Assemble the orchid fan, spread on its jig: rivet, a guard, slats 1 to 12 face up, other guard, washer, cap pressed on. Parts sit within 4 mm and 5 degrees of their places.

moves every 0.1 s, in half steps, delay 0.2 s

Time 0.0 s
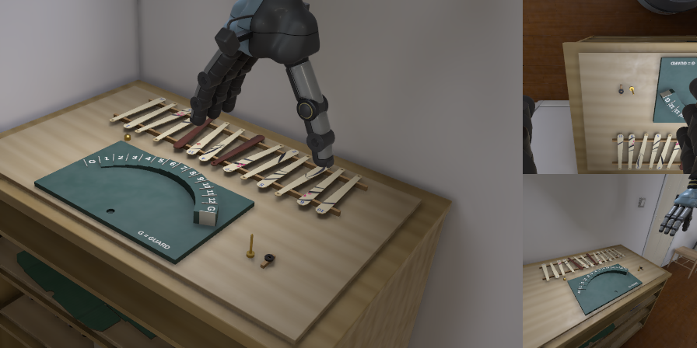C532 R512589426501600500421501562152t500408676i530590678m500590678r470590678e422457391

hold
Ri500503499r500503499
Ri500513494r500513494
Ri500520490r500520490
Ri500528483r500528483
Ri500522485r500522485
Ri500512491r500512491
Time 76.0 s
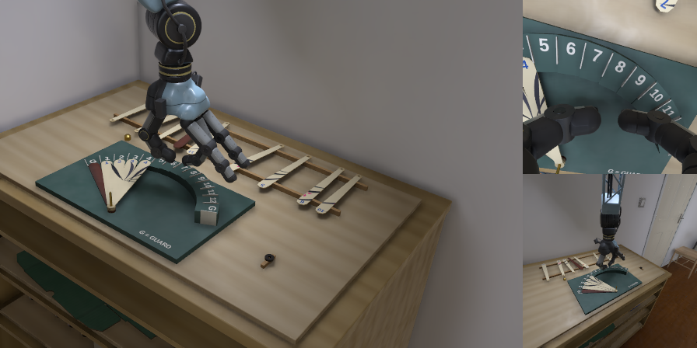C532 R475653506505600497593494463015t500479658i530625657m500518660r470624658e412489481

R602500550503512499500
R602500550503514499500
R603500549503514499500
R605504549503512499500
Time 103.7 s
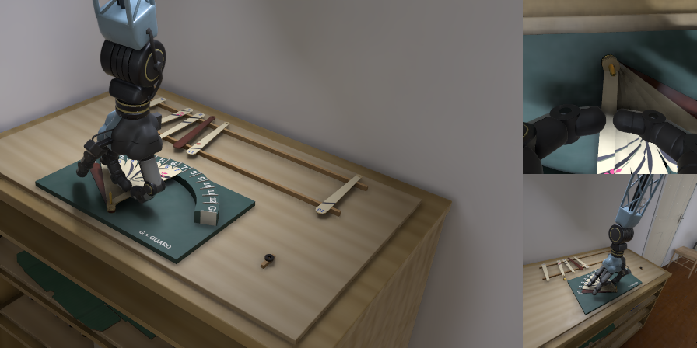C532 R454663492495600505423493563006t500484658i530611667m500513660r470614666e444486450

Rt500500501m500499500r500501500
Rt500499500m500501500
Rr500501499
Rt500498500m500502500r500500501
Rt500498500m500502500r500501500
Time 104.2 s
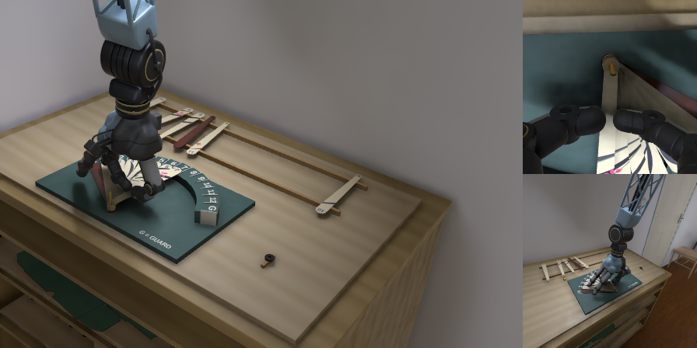C532 R454663492495600505423493563006t500484658i530611667m500513660r470614666e444486450

Rt500496500i500501499m500504500
Ri500507495r500505496
Ri500510493r500508494
Ri500510493r500508493
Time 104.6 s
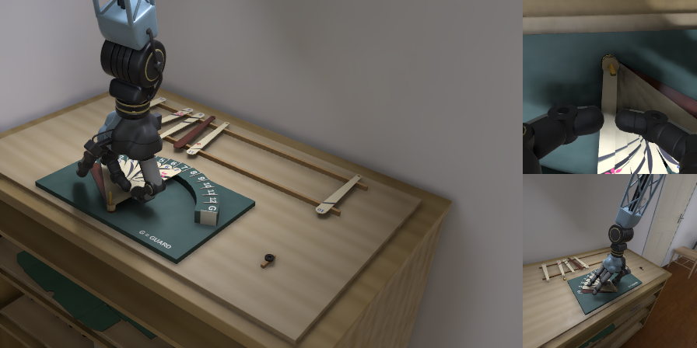C532 R454663492495600504423493564011t500481658i530611667m500516660r470614666e444486450

R500496500i500507495
R500490500r500505496
R501482503i500502498
R501472507
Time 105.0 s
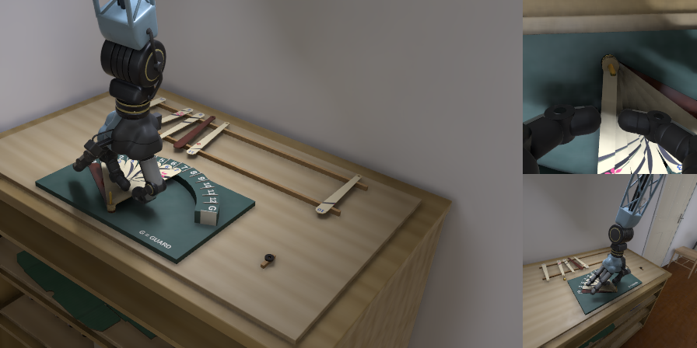C532 R454663492494600504423493564015t500479658i530622660m500518660r470620661e444486450

R503466526500498500500i500503497
R506464549498496499500t500501500
R509470575498494499500
R511478594499494497500i500504496
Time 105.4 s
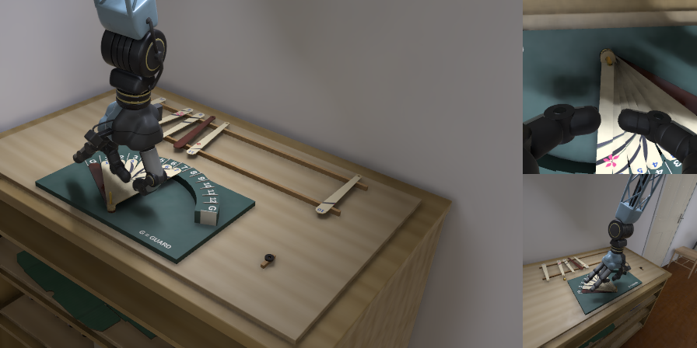C532 R454658494495600505423493563016t500479658i530622659m500518660r470624657e442483448

R513486603
R514494611500496500500e490530553
R514500611500496500500e494538555
R514502611499494497500e496540556
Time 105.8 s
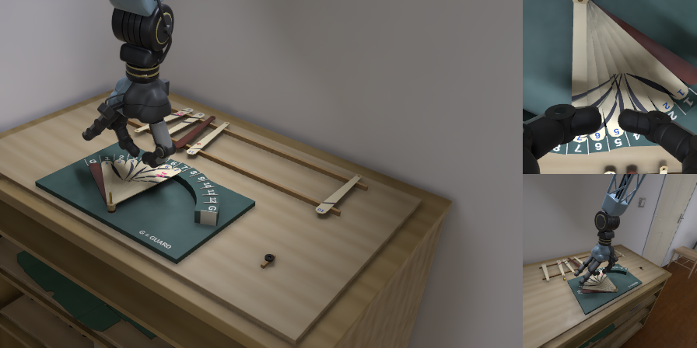C532 R456653511496600503421494560015t500480658i530622659m500518660r470625657e440485453

R512502610e499542553
R514502611501496498500e499546555
R515508609501496498500
R513514608501494498500
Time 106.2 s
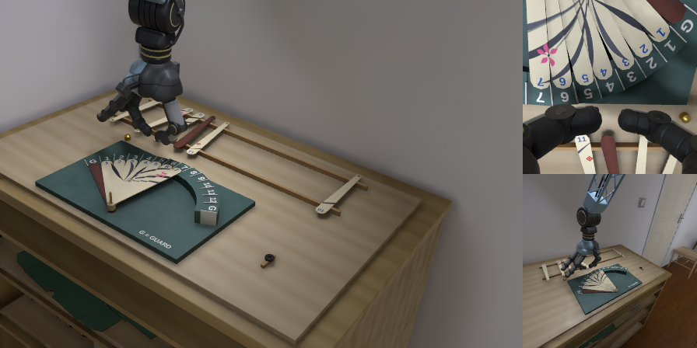C532 R459653533496600502419495558015t500480658i530622659m500518660r470625657e439493465

R511522598501494498500
R511524585501496498500
R509522562501498498500
R504516537501498498500
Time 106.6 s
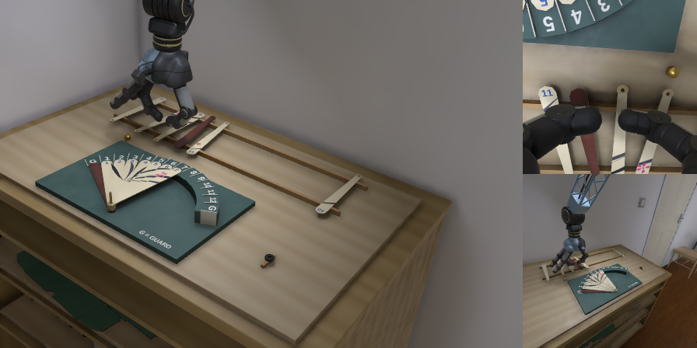C532 R462655555496600502417496555015t500480658i530622659m500518660r470625657e439505476

R502512514
hold
R500500500
hold
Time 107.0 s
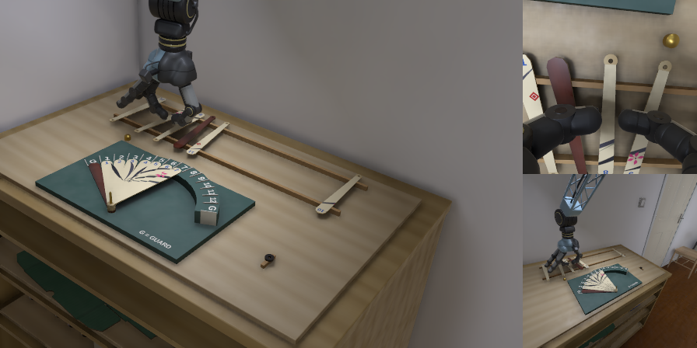C532 R463659564497600501416497554015t500480658i530622659m500518660r470625657e439512482

hold
R500516500
R501530503500498500500
R501538503
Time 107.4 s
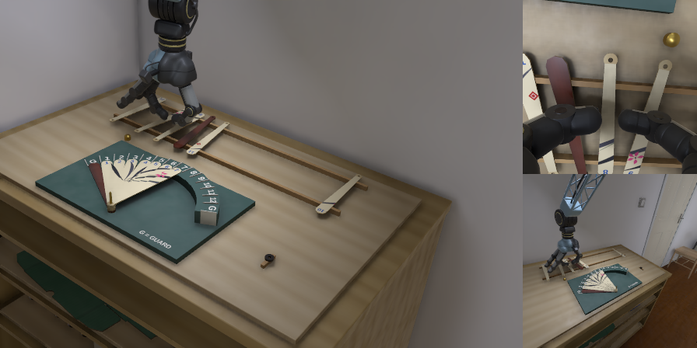C532 R463659564497600502416497554015t500480658i530622659m500518660r470625657e439512482

R499530502
R498520499
R500512500t500501500i500503497m500499500
R501508498t500505500m500495500
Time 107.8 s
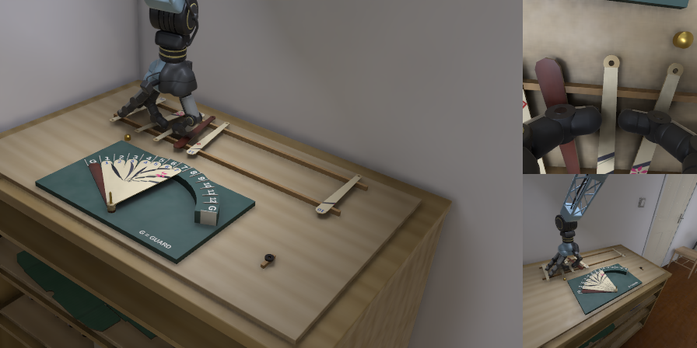C532 R463665564497600502415497553015t500480658i530622659m500518660r470625657e440517484

hold
R500506500503500504500i500503497m500495500
R499504502506500507500t500501500m500499500
R500498500505500509500t500501499i500503498m500496498r500498501
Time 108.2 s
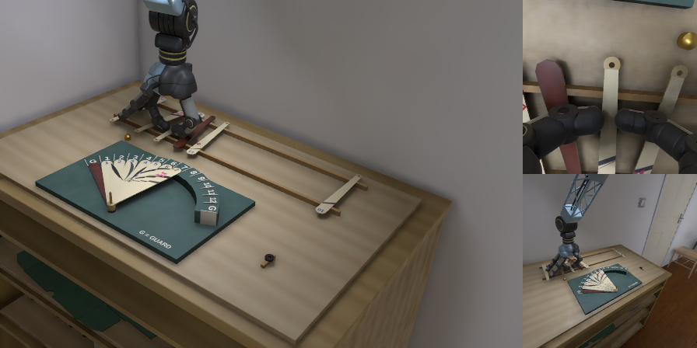C532 R463666564498600502415497553009t500483658i530621660m500515660r470625657e440517484

R498492499503500508500t500503498i500499500m500493496r500495505
R499478497t500505497i500495504m500490494r500493506
R498464490504502502500i500492506r500492506
R498454471502506501500t500506497i500492506m500490495r500492506
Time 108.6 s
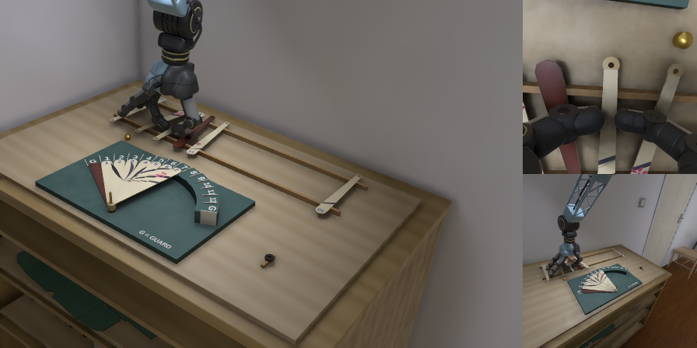C532 R463665564493600504416492553008t500483658i530621660m500514660r470622659e443517482

R494452446500508500500i500492506r500492506
R494452420500510500500i500492505r500492505
R490456400500510500500i500492505r500492505
R489466387497512501500i500492505r500492505
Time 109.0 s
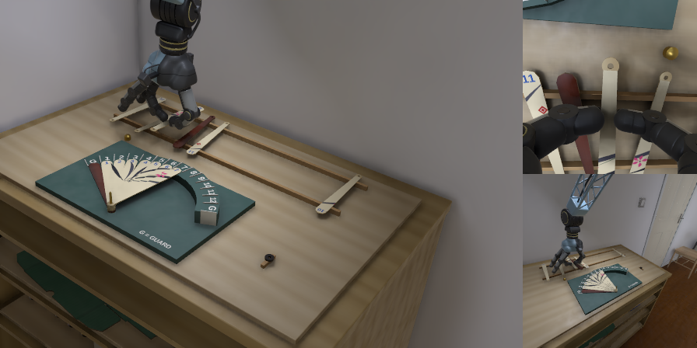C532 R462656557494600505418492556008t500482658i530611667m500514660r470612667e442509476

R487476386497512501500i500492505r500492505
R488488384497512501500i500492504r500492505
R486496383500512500500
R487500383497512501500
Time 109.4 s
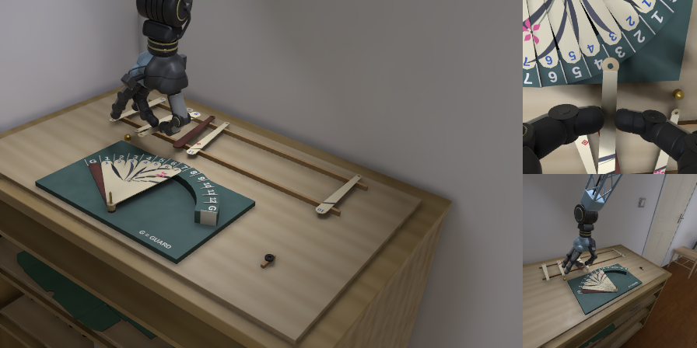C532 R460650535494600506423492563008t500482658i530602673m500514660r470602673e441494464

R488500384497512501500i500497501r500499500
R489500387497510501500
R489504387498510499500
R489510402498510499500t500507496r500498500
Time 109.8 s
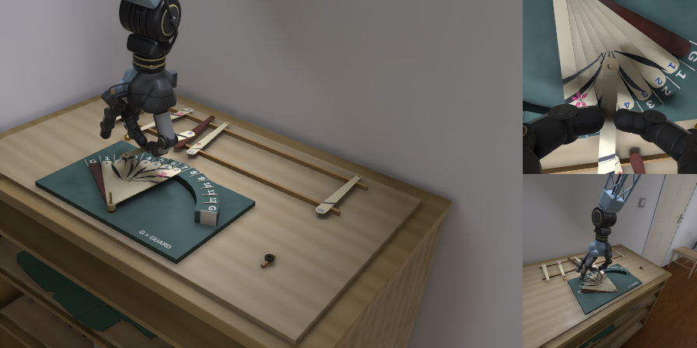C532 R458650511495600506428492569008t500482658i530596676m500514660r470598676e439484453

R490518422498510499500
R495520449r500497501
R498516472499504502500
R498510490
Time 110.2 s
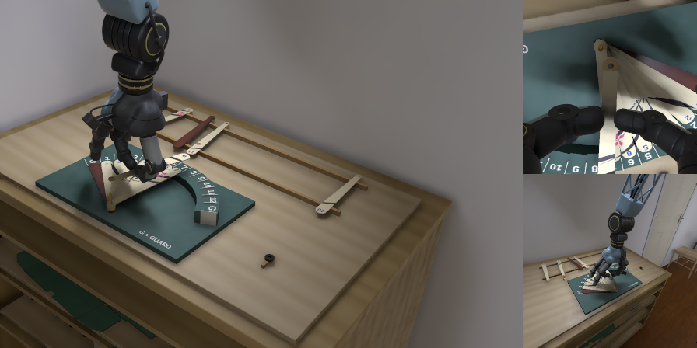C532 R456653493496600506433493574008t500483658i530595676m500514660r470595676e439479446

hold
hold
hold
hold
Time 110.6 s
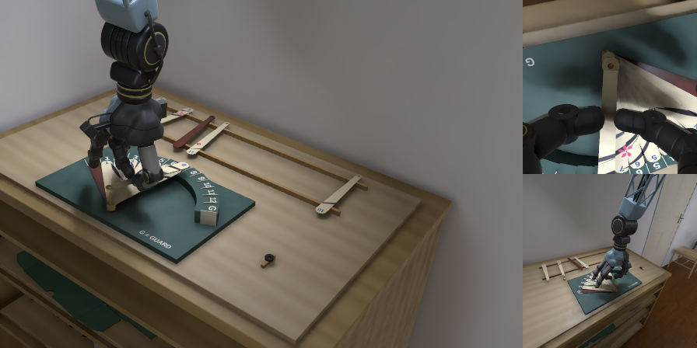C532 R455655491495600505434493575008t500483658i530595676m500514660r470594676e440480445

R500502500505502494500
R500506500508504488500
R500510500
R500512500
R503514499
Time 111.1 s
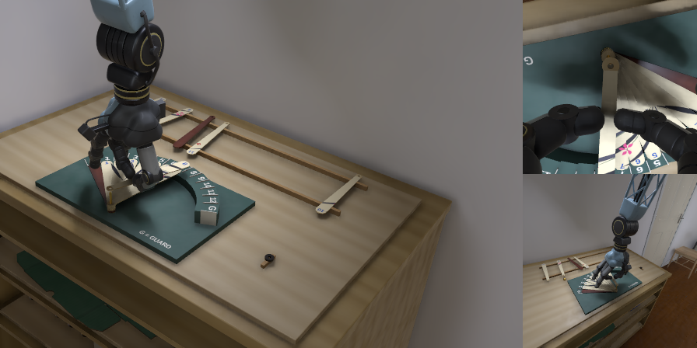C532 R456655491499600508435493575008t500483658i530595676m500514660r470594676e438479447

R500516500
R499522502
R500528500
R501524498
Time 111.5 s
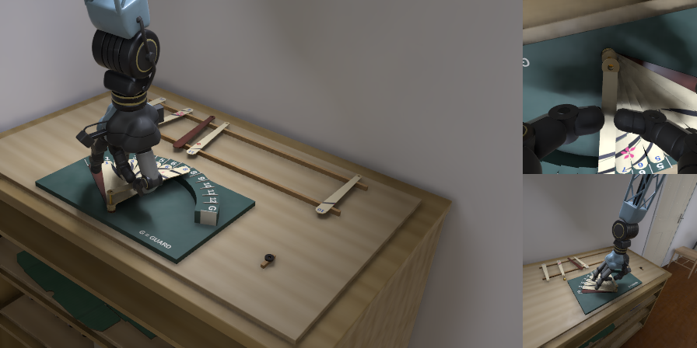C532 R456658491500600509435493576008t500483658i530595676m500514660r470594676e438481449

R500512500503500499500
R498504499
hold
hold
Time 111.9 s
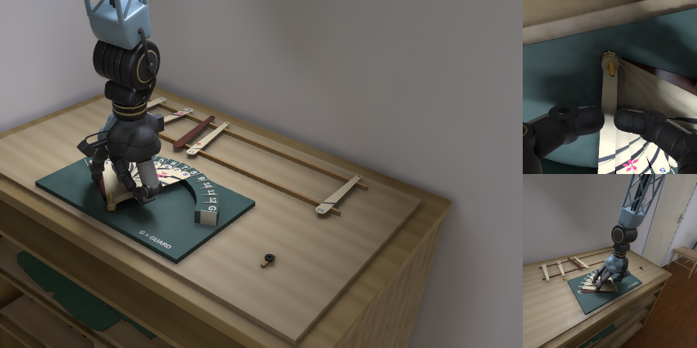C532 R456662491500600509435493576008t500483658i530595676m500514660r470594676e440484452

hold
Rt500503498m500495498
Rt500500499m500499500
Rt500499500m500501500
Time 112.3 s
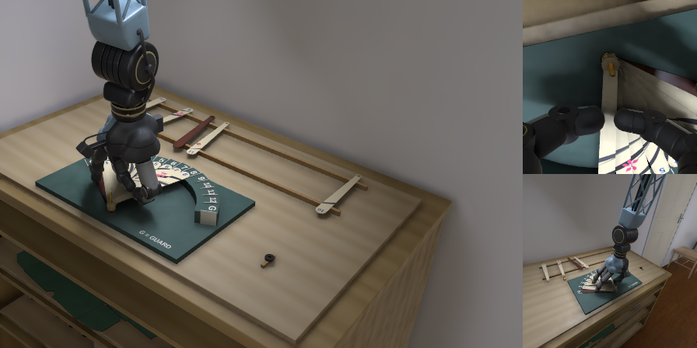C532 R456662491501600510435493576008t500483658i530595676m500514660r470594676e440484452

hold
Rt500498500m500502500
Rm500503500
Rt500497500m500504500
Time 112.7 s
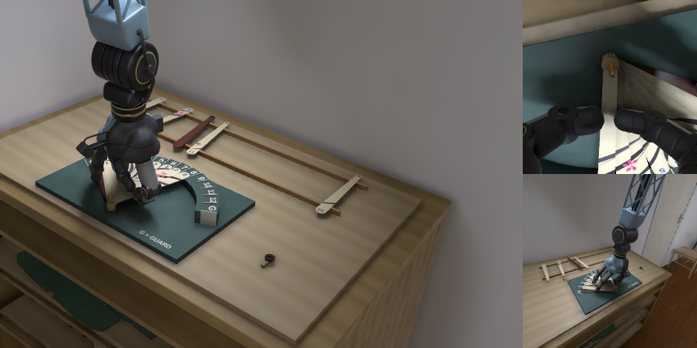C532 R456663491501600510435493576009t500482658i530595676m500514660r470594676e440484452

hold
hold
hold
R500498500
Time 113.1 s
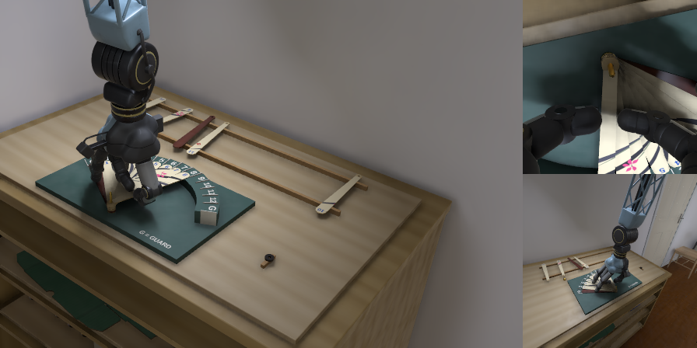C532 R456663491501600510435493576015t500479658i530595676m500518660r470594676e440484452

R500492500
R500482504
R500472509i500513493r500514493
R500468524497498501500t500501500i500517491r500520489
R498466546497496501500i500517490r500520488
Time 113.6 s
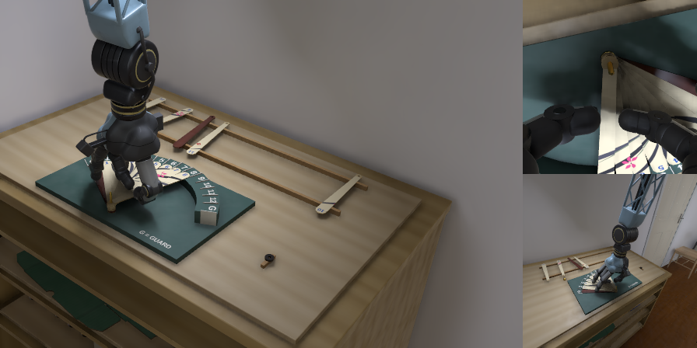C532 R456662491501600510435493576016t500479658i530595676m500519660r470594676e439483451

R497470572497494501500i500516489r500516489
R495478590497494501500i500513490r500512491
R494486601497494501500i500510492
R494496608497494501500r500504496
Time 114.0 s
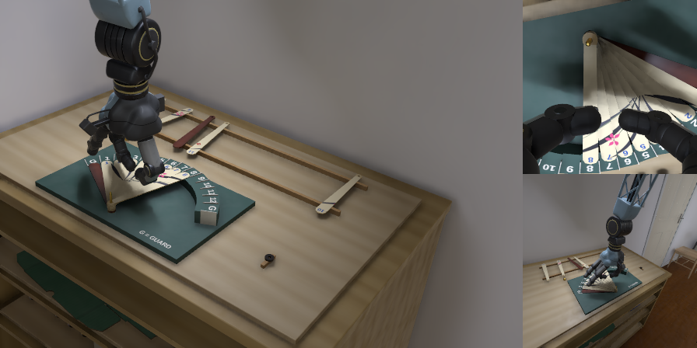C532 R455655499500600509433494574016t500480658i530614665m500519660r470616664e436480451

R495500608497494501500
R496500607497494501500r500502498
R494500606500494500500i500501499r500505496
R494500606500494500500e487536556
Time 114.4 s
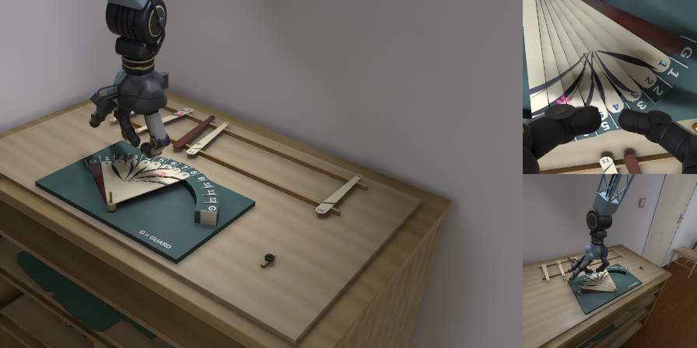C532 R454653520499600506430495571015t500480658i530624658m500519660r470622660e434485461

R494502608498494499500r500502498e486542558
R495504608498494499500e489546557
R494508606498494499500e492552554
R495512604500494500500e494558555
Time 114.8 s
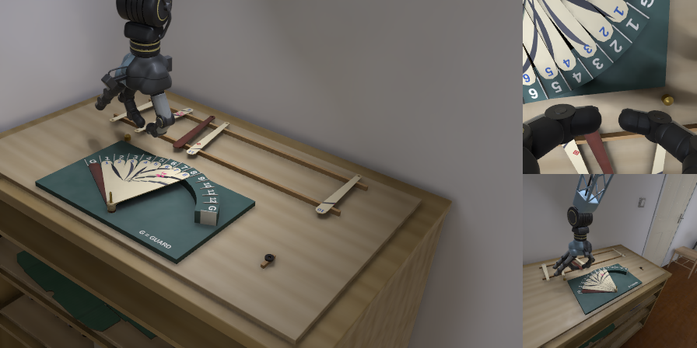C532 R453653542498600504427496568015t500480658i530624657m500519660r470625657e432493472

R494520597499494502500e495562553
R496522584500494500500e495558548
R498520561500496500500
R499516535
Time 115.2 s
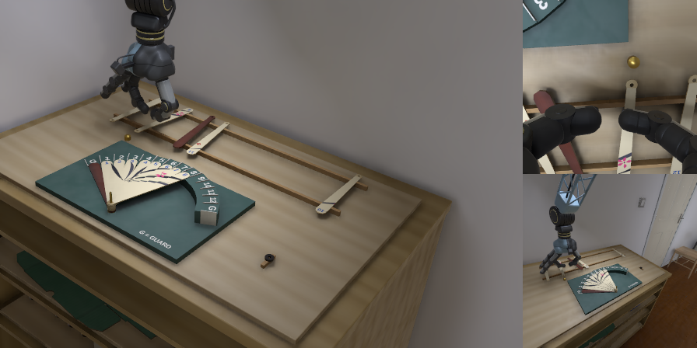C532 R452655563497600503424496565015t500480658i530625657m500519660r470624657e431505483

R500512513
hold
hold
hold
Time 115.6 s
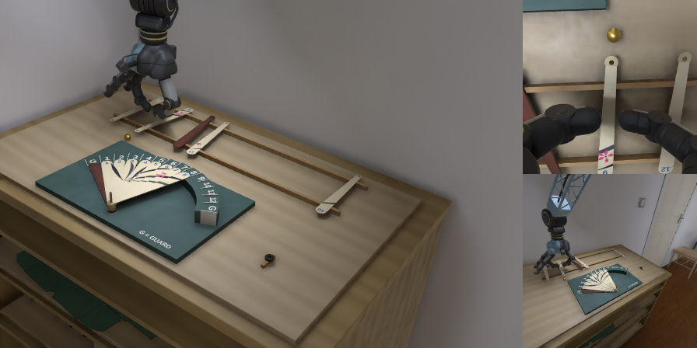C532 R451658571497600502423497564015t500480658i530625657m500519660r470624657e431512488

hold
R501514503
R502530505
R503538504
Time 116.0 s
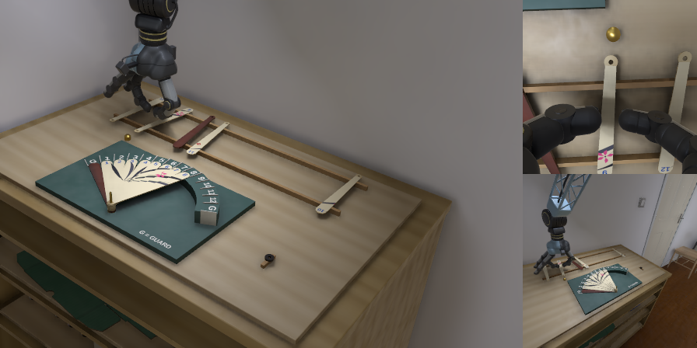C532 R451659571497600503423496564015t500480658i530625657m500519660r470624657e431512488

R502532501
R500520500
R500512500t500502500m500498500
R500508500t500505500m500495500
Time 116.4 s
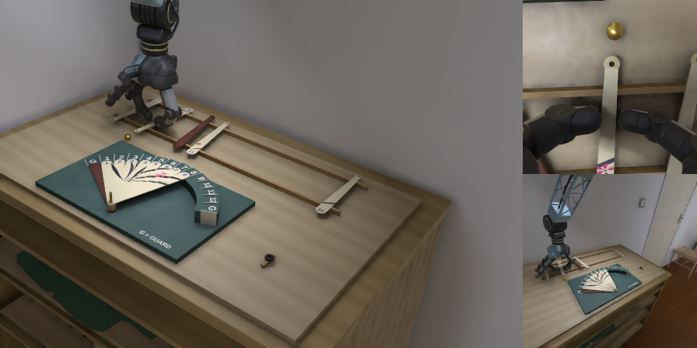C532 R452665572497600502423496564015t500480658i530625657m500519660r470624657e432516490

Rm500495500
R500502500501500503500t500504500m500495500
R502498501505500504500t500500499m500498499
R503494499506500505500t500501498i500497503m500495496r500497503
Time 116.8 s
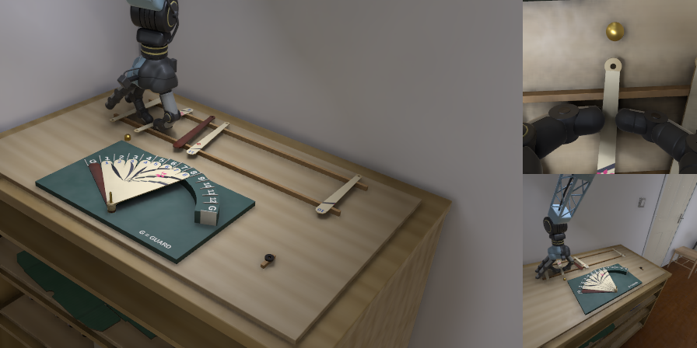C532 R452667572497600503423496564009t500483658i530625657m500515661r470624657e432518491

R501486498505500504500i500494506r500494505
R500474496t500502499i500493506m500495498r500493506
R500464491501502503500m500496499
R500456471499506502500r500495504
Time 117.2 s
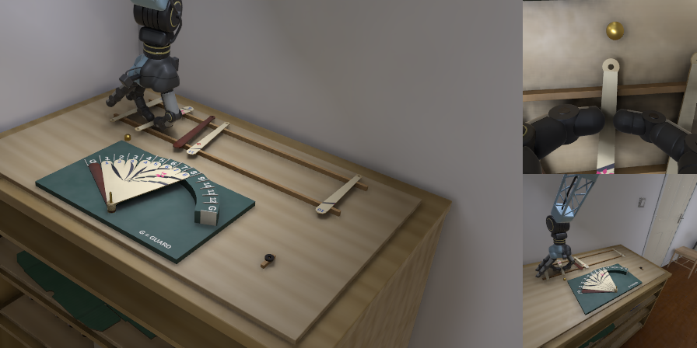C532 R452665572494600505423492564007t500483657i530622660m500513659r470621661e434517488

R504452449500508500500t500503499
R506452421500510500500
R506456403500510500500
R505468390497510501500
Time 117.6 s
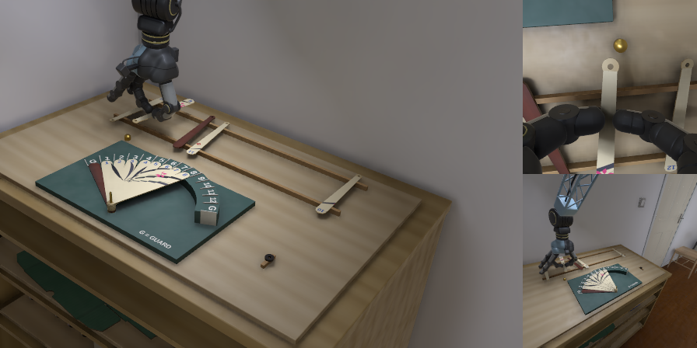C532 R452656565494600506426492567006t500483658i530613667m500513659r470615665e434509483

R506478388497510501500
R507488386497512501500
R507494386498512499500
R505500387498512499500
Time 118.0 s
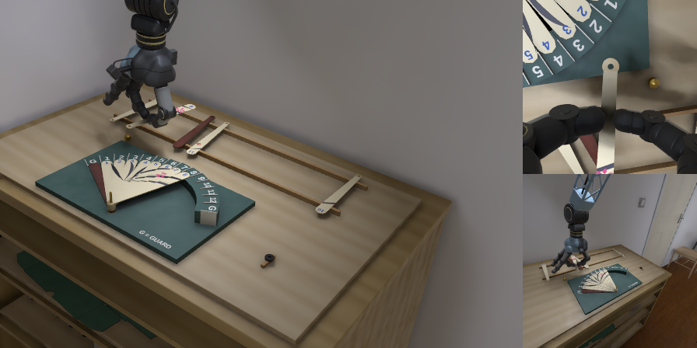C532 R454650543495600506431492572006t500483658i530613667m500513659r470615665e434494471

R506500388497510501500
R506500388497510501500
R507498386497510501500
R505500387498512499500
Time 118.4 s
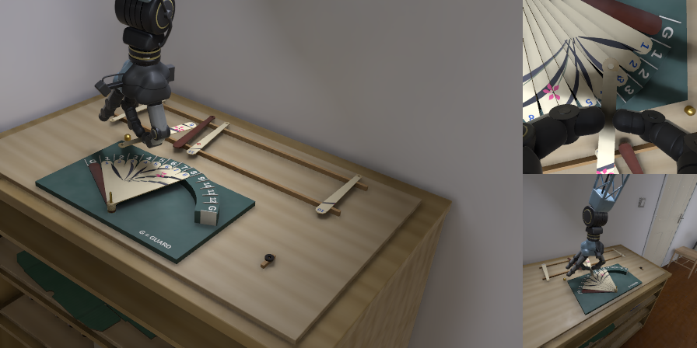C532 R455650521495600506437492577006t500483658i530613667m500513659r470615665e435485460

R506504392500512500500
R505512405500510500500
R505518423497508501500
R502520450497506501500
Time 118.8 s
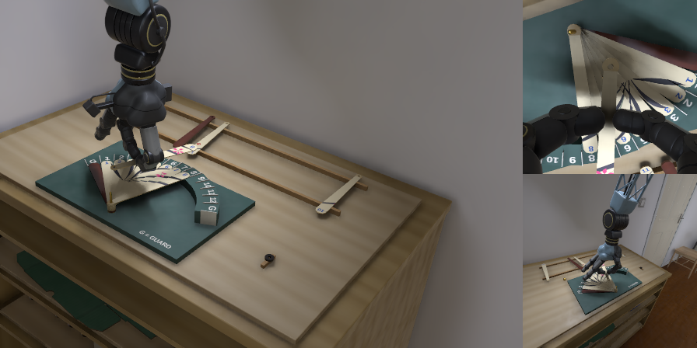C532 R456651499496600507443492582006t500483658i530613667m500513659r470615665e436479449

R499518473
R501510489
hold
hold
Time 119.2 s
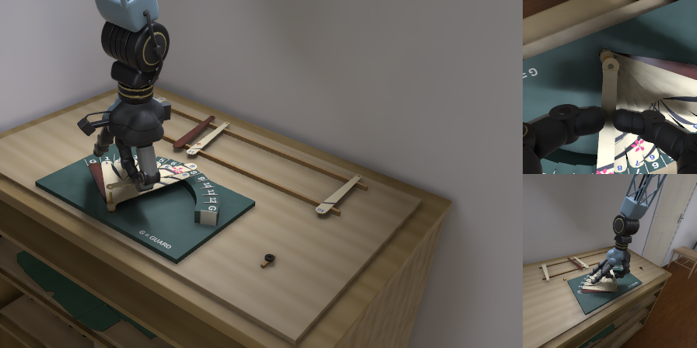C532 R457655489496600506446493584006t500483658i530613667m500513659r470615665e439479446

hold
R500502500
R500506500501500498500
R500510500
R500514500
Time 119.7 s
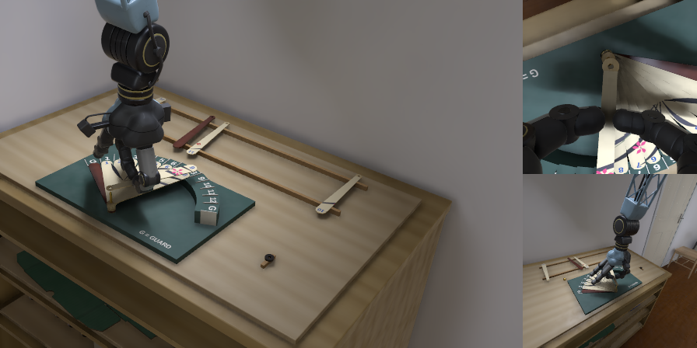C532 R457655489496600506446493584006t500483658i530613667m500513659r470615665e439480446

R500516500
R500518500
R500520500
R500522500t500504498i500504497m500497499r500499501
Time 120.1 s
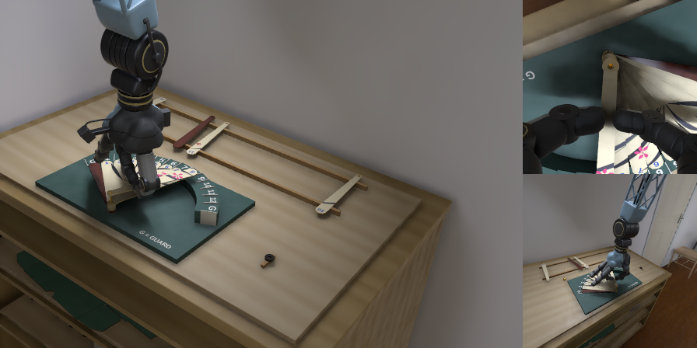C532 R457657489497600506446493584006t500483658i530613667m500513659r470615665e440481448

R500518500
R500512500
Rr500502498
R500502500
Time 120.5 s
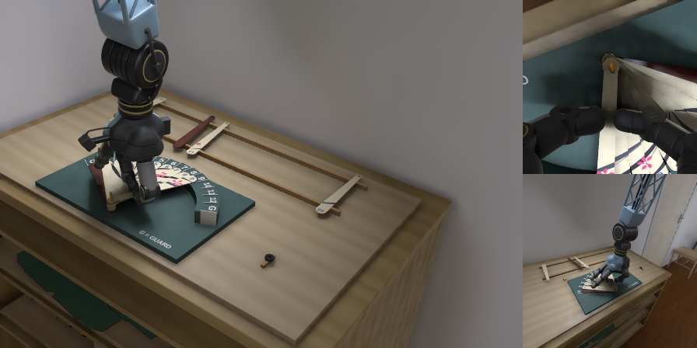C532 R457662489497600506446493584006t500484658i530615665m500513660r470614666e442484450

hold
hold
Rt500502499m500498499r500503498
Rt500500499i500501500m500499500r500501499
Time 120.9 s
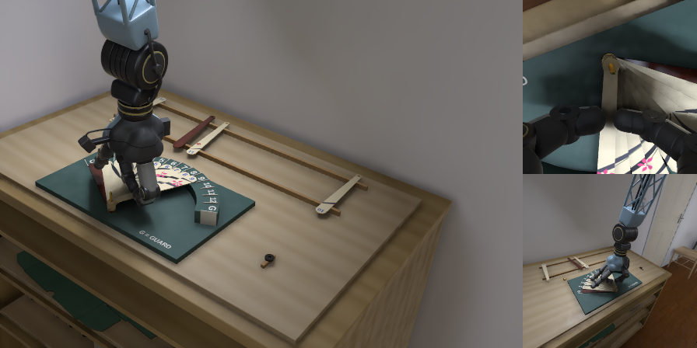C532 R457662489497600506446493584006t500484658i530616665m500513660r470612667e442485450

Rt500499500i500501500m500501500
hold
Rt500498500m500502500r500499501
Rt500498500i500499501m500502500r500497502
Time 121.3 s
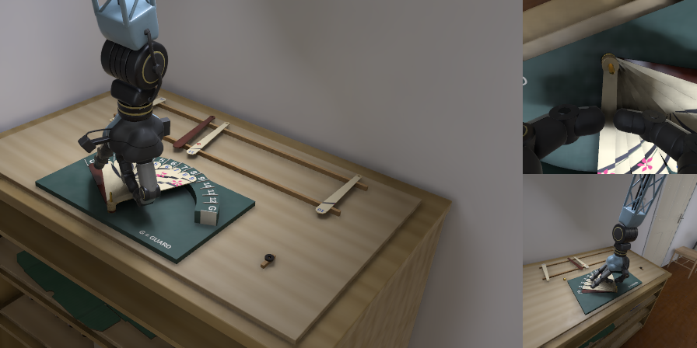C532 R457662489497600506446493584007t500483657i530617664m500514660r470612667e442485450

Rt500496500m500504500r500498502
Rt500497500i500504497r500506495
Ri500506495m500503500r500511492
Ri500506495r500511491
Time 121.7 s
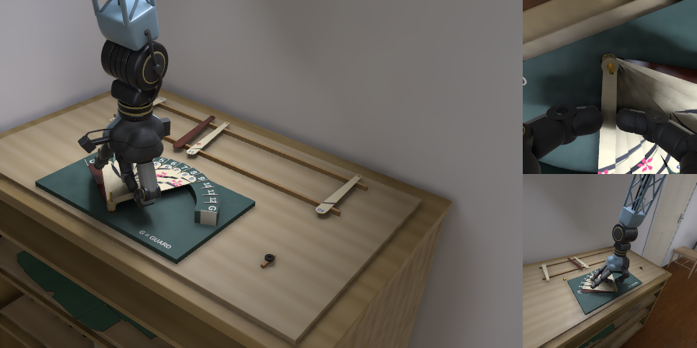C532 R457662489497600506446493584013t500481657i530616665m500517660r470611668e442485451

R500496500i500505495r500508493
R500490500i500504496
R502482501500506500500t500500501i500504496
R508476502500514500500m500499500r500502499
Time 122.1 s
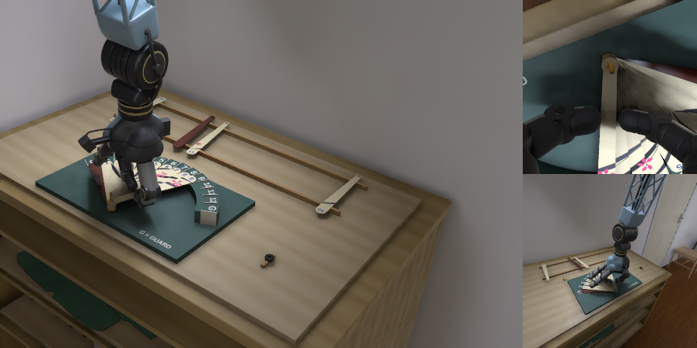C532 R457662489497600506446493584016t500479657i530621661m500519660r470622659e442485450

R525470507500530500500i500505496
R549468512498552499500i500505496
R575472520498568499500
R594480526498574499500
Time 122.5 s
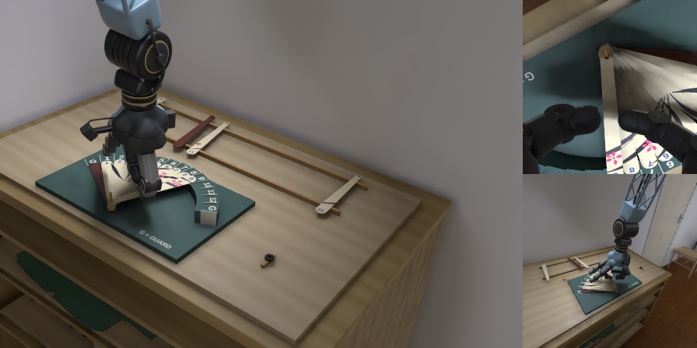C532 R460657490498600507459493591015t500479658i530622659m500518660r470625657e440482448

R606488528498576499500
R611494528498576499500
R610500530498576499500
R612500530498574499500e508542548
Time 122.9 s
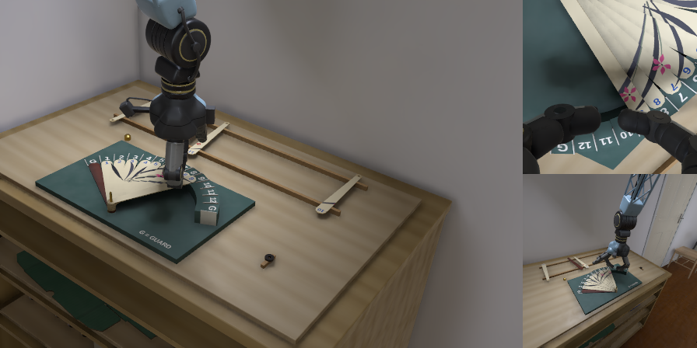C532 R479653495501600506510494599015t500479658i530624658m500518660r470625657e439482451

R613502529498574499500e507546550
R612500530499576497500e509550551
R611500528499576497500e512556550
R613500529501576498500e515562549
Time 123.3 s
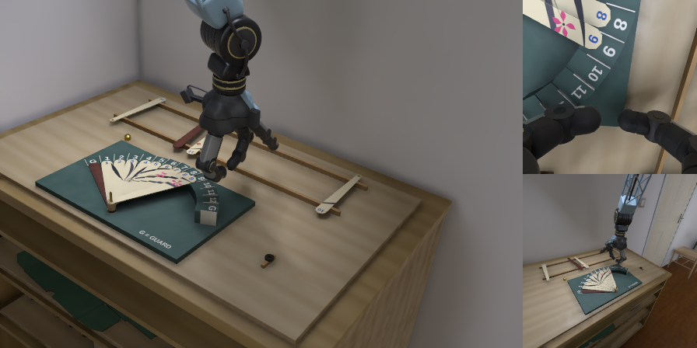C532 R502653501502600504559496581015t500479658i530623658m500518660r470625657e441491460

R612502530501574498500e519570549
R613502529499574497500e523576544
R610502530498574499500e528584540
R613504529501576498500
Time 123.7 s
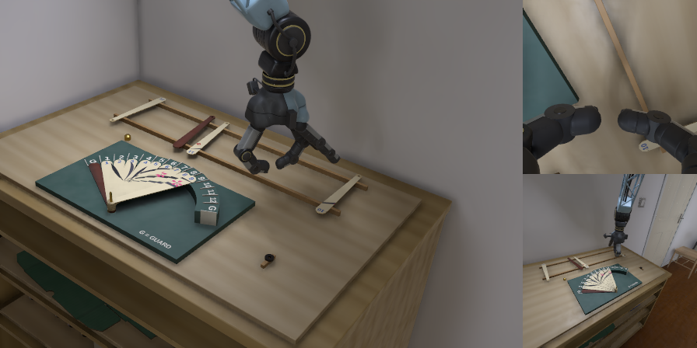C532 R524653507504600502592496539015t500479658i530623658m500518660r470625657e444503470

R611508528501574498500
R607514526501572498500
R596518525501568498500
R585522522501564498500
